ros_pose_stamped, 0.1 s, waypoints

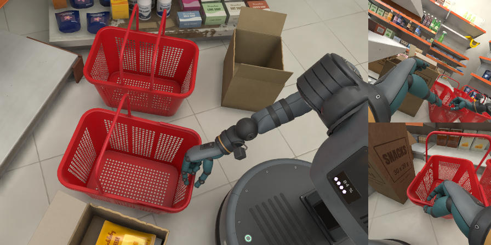R 231 -248 230, 36 44 -82, 79 -62 1, 6, tips 15 31 125, 15 62 126, 6 43 74, -10 40 66, -21 39 60. L 269 105 423, -4 -98 -18, -91 12 -40, 96, tips 15 12 123, 21 -106 124, 4 -106 125, -13 -107 122, -28 -104 102. Camera 500 -9 1107, -33 -41 -85, -89 44 12
right_pose: {position: {x: 0.2312, y: -0.2484, z: 0.2297}, orientation: {x: -0.858, y: -0.417, z: -0.270, w: 0.127}}
right_gripper: {position: 0.0061}
right_thumb: {thumb_x: 0.0149, thumb_y: 0.0315, thumb_z: 0.1249}
right_index: {index_x: 0.0154, index_y: 0.0617, index_z: 0.1257}
right_middle: {middle_x: 0.0065, middle_y: 0.0434, middle_z: 0.0741}
right_ring: {ring_x: -0.0096, ring_y: 0.0399, ring_z: 0.0663}
right_little: {little_x: -0.0210, little_y: 0.0389, little_z: 0.0596}
left_pose: {position: {x: 0.2690, y: 0.1054, z: 0.4225}, orientation: {x: 0.403, y: -0.655, z: 0.529, w: 0.358}}
left_gripper: {position: 0.0960}
left_thumb: {thumb_x: 0.0150, thumb_y: 0.0120, thumb_z: 0.1231}
left_index: {index_x: 0.0211, index_y: -0.1056, index_z: 0.1242}
left_middle: {middle_x: 0.0040, middle_y: -0.1062, middle_z: 0.1253}
left_ring: {ring_x: -0.0126, ring_y: -0.1069, ring_z: 0.1215}
left_little: {little_x: -0.0281, little_y: -0.1044, little_z: 0.1022}

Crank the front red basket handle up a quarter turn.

right_pose: {position: {x: 0.2312, y: -0.2483, z: 0.2228}, orientation: {x: -0.859, y: -0.413, z: -0.272, w: 0.133}}
right_gripper: {position: 0.0023}
right_thumb: {thumb_x: 0.0149, thumb_y: 0.0335, thumb_z: 0.1249}
right_index: {index_x: 0.0154, index_y: 0.0587, index_z: 0.1257}
right_middle: {middle_x: 0.0055, middle_y: 0.0434, middle_z: 0.0741}
right_ring: {ring_x: -0.0097, ring_y: 0.0405, ring_z: 0.0654}
right_little: {little_x: -0.0210, little_y: 0.0399, little_z: 0.0596}
left_pose: {position: {x: 0.2692, y: 0.1053, z: 0.4221}, orientation: {x: 0.403, y: -0.655, z: 0.529, w: 0.358}}
